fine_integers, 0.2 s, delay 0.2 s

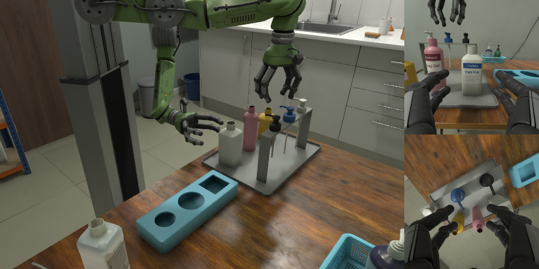R 537 -78 240, -1 0 -100, -80 -59 1, 60, tips 18 -40 147, 18 36 147, -18 36 147, -18 -36 147. L 334 -77 84, 89 -46 0, -46 -89 0, 86, tips 18 52 147, 18 -50 147, -18 -50 147, -18 50 147. Base. Camera 555 -919 558, -25 84 -48, 96 27 -2
53655,-7794,23963,28008,-14118,-50,5982,1842,-3961,14674,1842,3621,14683,-1842,3622,14684,-1842,-3622,14683,33424,-7692,8449,19573,-4718,19562,8575,1843,5181,14688,1842,-4994,14712,-1842,-4995,14712,-1842,4995,14711,0,0,0

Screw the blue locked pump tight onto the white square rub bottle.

58215,-8277,22776,30484,-7522,-12,4724,1842,-3317,14559,1842,2662,14536,-1842,2663,14536,-1842,-2665,14536,33432,-7725,8451,19578,-4724,19553,8946,1843,5298,14664,1842,-5278,14689,-1842,-5278,14688,-1842,5278,14688,10,6,1
